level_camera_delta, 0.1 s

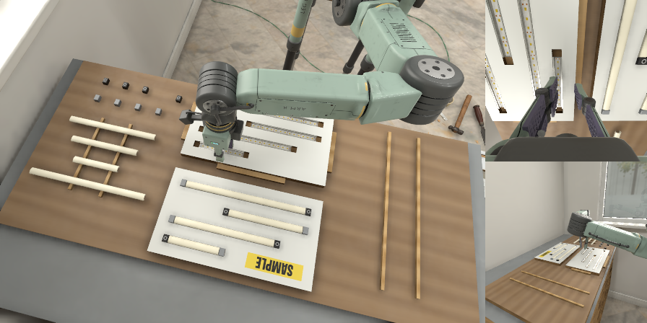R -31 661 298, 0 100 0, -23 0 -97, 30. Base. Camera 737, 3 93 37, 100 -3 0

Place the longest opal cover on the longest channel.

R510491454 B500500500
